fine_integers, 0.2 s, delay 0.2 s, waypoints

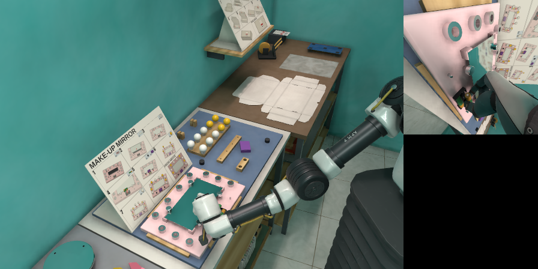R 504 -298 62, -65 -40 -64, 73 -58 -37, 2, tips 15 35 124, 16 58 125, 7 45 62, -10 43 56, -22 42 51. Base. Camera 630 515 1024, -8 -80 -60, -99 13 -3
50360,-29779,6214,24388,14373,-13178,173,1470,3473,12401,1579,5761,12542,678,4532,6247,-1002,4287,5591,-2199,4219,5089,0,0,0

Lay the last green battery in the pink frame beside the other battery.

50410,-29778,5769,24383,14380,-13174,0,1672,5025,11831,1886,4273,11971,674,4529,6231,-1034,4226,5617,-2148,4177,5118,45,-27,-2
